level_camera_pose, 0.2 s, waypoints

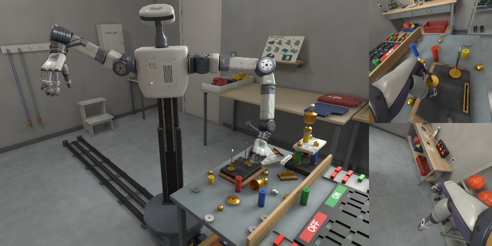R -501 226 940, 0 100 0, -2 0 -100, 96, tips 15 -12 123, 21 106 124, 4 106 125, -13 107 122, -28 104 102. L 321 694 1091, -41 91 5, 15 1 99, 21, tips 15 -22 124, 15 -70 125, 6 -44 65, -10 -42 58, -22 -41 53. Base. Camera 775, -1 38 92, 100 3 0
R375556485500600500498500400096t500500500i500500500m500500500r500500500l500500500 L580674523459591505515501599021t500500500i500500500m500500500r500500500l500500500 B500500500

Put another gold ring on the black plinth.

R375557485 L580682523460591505514501599006t500494499i501506499l501500499
